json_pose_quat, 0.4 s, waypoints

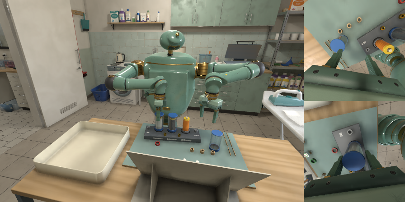R 358 -22 1002, 3 0 -100, -100 -5 -3, 64. L 400 259 1047, 0 0 -100, -65 -76 0, 70. Base. Camera 1211 115 1479, -90 -19 -40, -21 98 0
{"right": {"position": [0.358, -0.022, 1.002], "rotation": [0.009, -0.726, 0.688, -0.011], "gripper": 0.064}, "left": {"position": [0.400, 0.259, 1.047], "rotation": [0.002, -0.937, 0.349, 0.000], "gripper": 0.070}, "base": [0.000, 0.000, 0.000]}

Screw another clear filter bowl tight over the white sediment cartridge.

{"right": {"position": [0.358, -0.021, 1.002], "gripper": 0.058}}
